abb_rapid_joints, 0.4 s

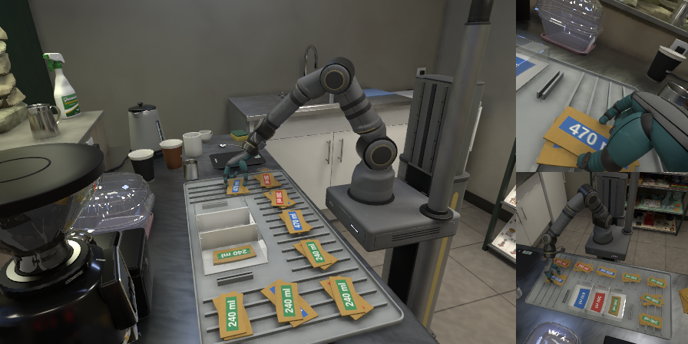R joints 14 23 -25 113 77 41 -71, 485 -161 28, 10 39 -91, 97 -25 0, 31, tips 13 9 105, 13 69 105, 5 37 62. Torso joints 497. Base. Camera 632 835 509, -20 -89 -40, -97 24 -3
MoveAbsJ [14.1,23.5,-24.8,112.8,76.5,41.4,-71.5], vmax, fine, tool0;
g_MoveTo 31.3;
Set_thumb [12.6,9.3,104.6];
Set_index [12.6,69.5,105.2];
Set_middle [5.2,36.9,62.3];
Set_torso [496.7];
Set_base [0.0,0.0,0.0];

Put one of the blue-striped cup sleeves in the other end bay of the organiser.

MoveAbsJ [15.2,24.6,-24.3,112.3,77.8,43.2,-71.7], vmax, fine, tool0;
g_MoveTo 12.8;
Set_thumb [12.9,20.1,103.6];
Set_index [13.2,59.7,104.2];
Set_middle [5.2,36.9,59.3];
